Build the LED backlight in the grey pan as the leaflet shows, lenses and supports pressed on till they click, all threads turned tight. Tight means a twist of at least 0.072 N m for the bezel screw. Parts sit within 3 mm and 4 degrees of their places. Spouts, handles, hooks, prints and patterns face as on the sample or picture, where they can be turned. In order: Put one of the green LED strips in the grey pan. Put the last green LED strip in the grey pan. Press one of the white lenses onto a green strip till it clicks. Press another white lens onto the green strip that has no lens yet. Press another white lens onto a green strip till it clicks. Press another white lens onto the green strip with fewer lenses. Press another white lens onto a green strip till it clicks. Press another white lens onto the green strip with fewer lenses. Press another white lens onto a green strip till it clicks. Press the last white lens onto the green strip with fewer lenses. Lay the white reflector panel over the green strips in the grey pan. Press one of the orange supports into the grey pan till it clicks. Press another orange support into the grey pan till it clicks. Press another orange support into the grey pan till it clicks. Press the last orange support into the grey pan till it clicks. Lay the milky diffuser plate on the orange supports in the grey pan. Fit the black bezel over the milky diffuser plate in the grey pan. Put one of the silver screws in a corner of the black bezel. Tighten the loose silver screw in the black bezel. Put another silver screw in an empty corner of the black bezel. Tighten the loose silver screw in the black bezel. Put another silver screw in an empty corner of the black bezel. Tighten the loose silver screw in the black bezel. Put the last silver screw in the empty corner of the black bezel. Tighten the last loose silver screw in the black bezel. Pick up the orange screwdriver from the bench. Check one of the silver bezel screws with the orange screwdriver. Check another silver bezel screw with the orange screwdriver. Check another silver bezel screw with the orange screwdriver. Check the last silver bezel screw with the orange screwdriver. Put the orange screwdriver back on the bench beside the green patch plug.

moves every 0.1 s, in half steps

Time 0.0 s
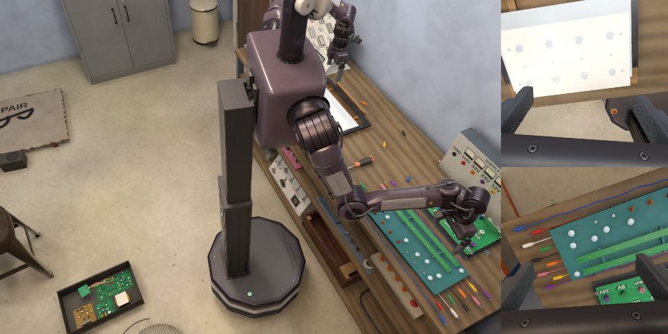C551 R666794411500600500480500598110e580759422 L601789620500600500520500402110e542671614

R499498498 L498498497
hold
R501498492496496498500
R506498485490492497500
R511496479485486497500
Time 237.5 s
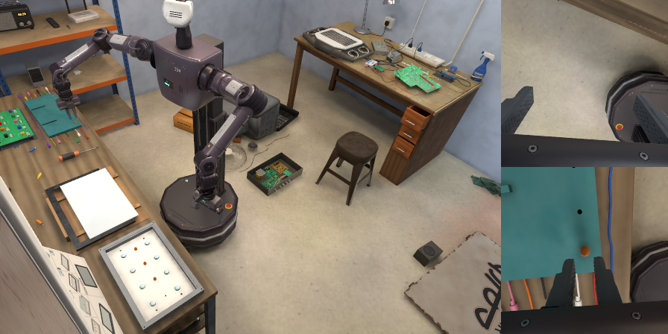C543 R263817659500600500576500565021e319712692 L473799484500600500417500556110e511682529

hold
hold
hold
hold
R501510502
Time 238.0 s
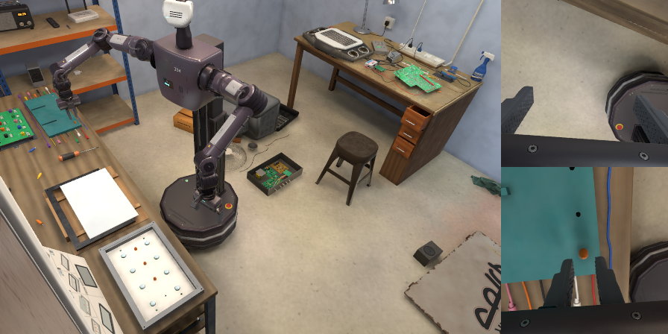C543 R263817660500600500576500565023e319711692 L473799484500600500417500556110e511682529

R500524500
R500528500
R500526500500502500500
R503522501
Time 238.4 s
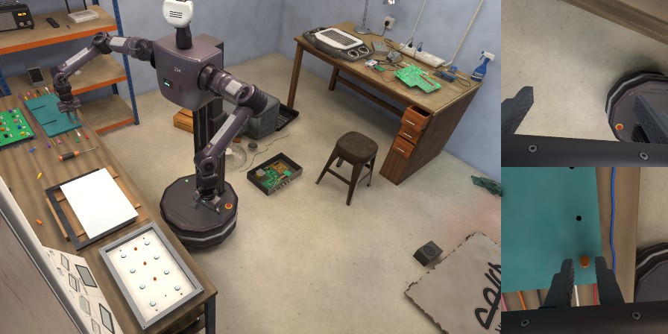C543 R262823660500600500576500564023e319716690 L473799484500600500417500556110e511682529

R503518501
R501508502
hold
hold
R504498500500500500477
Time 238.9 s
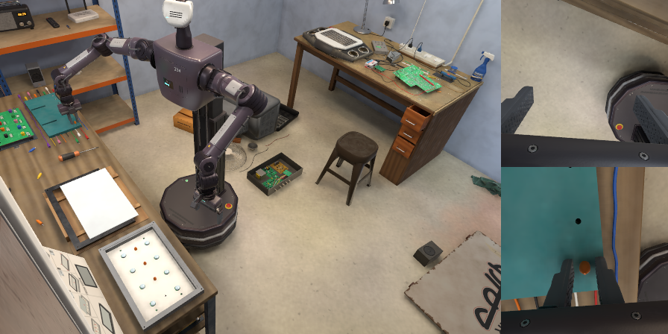C543 R262826660500600500577500564023e318718689 L473799484500600500417500556110e511682529

hold
R503498501
hold
hold
hold
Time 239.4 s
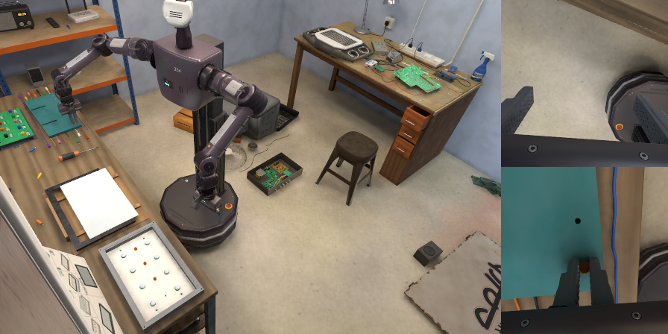C543 R262826660500600500577500564010e318718689 L473799484500600500417500556110e511682529

R503496501
R503484501
R502468499
R508452493501498502500
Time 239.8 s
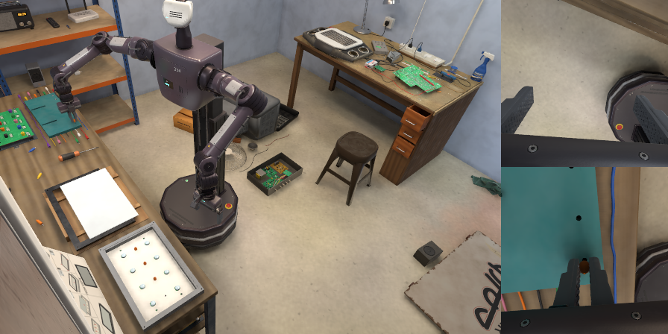C543 R262822659500600500576500564010e319715690 L473799484500600500417500556110e511682529

R516444481500494500500
R533462459500484500500
R544486437500476500500
R539496441500478500500
